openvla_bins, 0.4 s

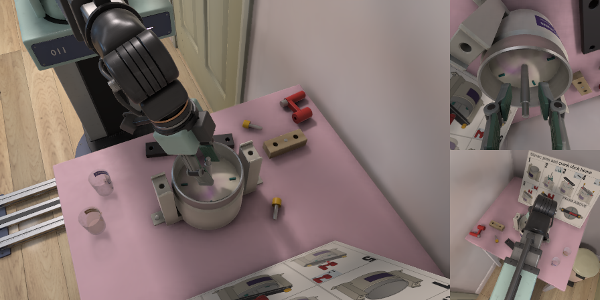R -30 29 608, 32 58 75, 23 -81 53, 38. Camera 1479, 3 -55 -84

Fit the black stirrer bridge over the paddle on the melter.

123 116 113 127 127 129 100
